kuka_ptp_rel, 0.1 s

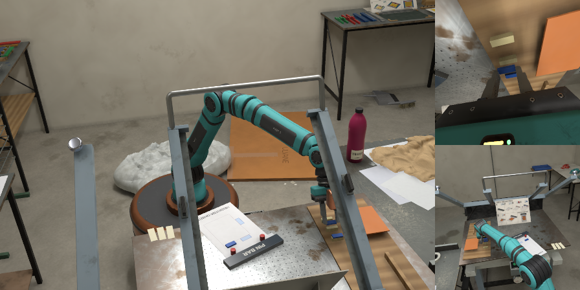R joints 2 27 71 -14 60 35, 1007 -86 56, 36 -23 -91, 54 84 0, 35. Base. Camera 1736 -1172 1090, -67 55 -49, 66 75 -6

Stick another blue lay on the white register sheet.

PTP_REL {A1 1.58, A2 -1.55, A3 1.80, A4 1.66, A5 -0.60, A6 -3.74}
GRIP(24.6)
